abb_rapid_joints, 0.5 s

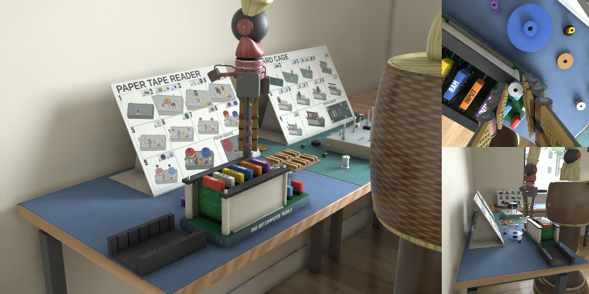R joints -19 20 47 98 0 14 166, 458 150 145, 1 0 -100, 54 -84 0, 22. Torso joints 364. Base. Camera -224 1118 538, 59 -74 -32, -79 -62 -1
MoveAbsJ [-19.2,20.2,46.5,98.3,-0.1,14.3,166.4], vmax, fine, tool0;
g_MoveTo 22.4;
Set_torso [364.4];
Set_base [0.0,0.0,0.0];

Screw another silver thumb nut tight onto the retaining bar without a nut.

MoveAbsJ [-19.3,20.1,46.4,98.3,-0.2,14.6,167.1], vmax, fine, tool0;
g_MoveTo 37.4;
Set_base [0.3,0.2,0.0];
